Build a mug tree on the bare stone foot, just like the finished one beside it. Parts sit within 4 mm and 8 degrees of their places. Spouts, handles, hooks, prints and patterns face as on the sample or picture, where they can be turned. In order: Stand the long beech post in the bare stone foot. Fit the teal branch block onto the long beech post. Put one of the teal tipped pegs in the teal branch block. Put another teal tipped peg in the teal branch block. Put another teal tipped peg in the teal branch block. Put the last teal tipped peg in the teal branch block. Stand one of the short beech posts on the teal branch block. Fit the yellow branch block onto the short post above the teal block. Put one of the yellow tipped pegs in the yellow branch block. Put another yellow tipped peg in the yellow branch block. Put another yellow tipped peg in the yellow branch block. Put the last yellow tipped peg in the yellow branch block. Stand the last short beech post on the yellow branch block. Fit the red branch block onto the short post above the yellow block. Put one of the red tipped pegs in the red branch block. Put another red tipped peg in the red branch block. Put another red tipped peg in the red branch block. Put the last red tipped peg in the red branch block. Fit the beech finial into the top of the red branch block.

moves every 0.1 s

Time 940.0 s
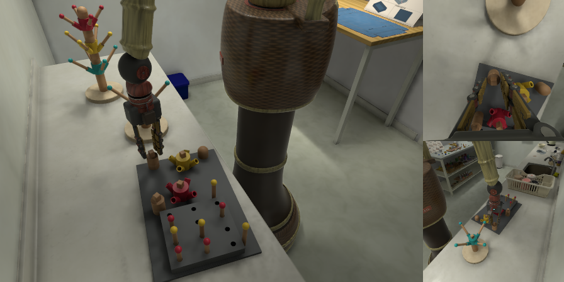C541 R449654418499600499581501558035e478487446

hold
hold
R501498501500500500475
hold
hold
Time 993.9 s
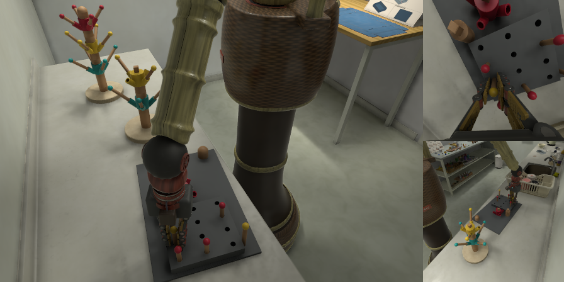C541 R475661345497600500600503497015e506514412

R501498502500499500485
hold
R501498501500500500500
hold
hold
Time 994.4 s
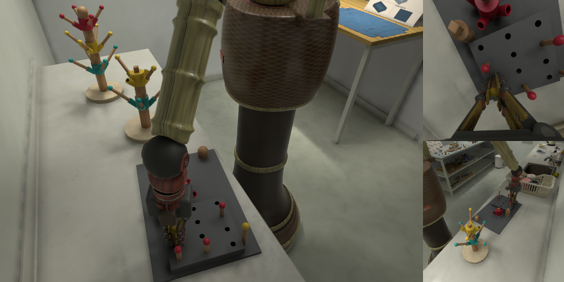C541 R475661345497600500600503498010e506514412

R501498502
hold
hold
R501491501
R501483501
R500473501500501500500
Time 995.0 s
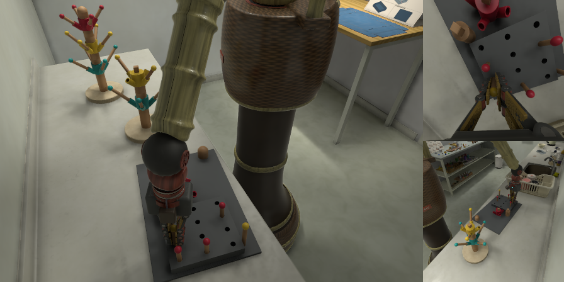C541 R475659345497600499600503498010e506511413

R501468503500503500500
R502461505498507499500
R504457510496512497500
R506457520495517496500
R508460530495521495500
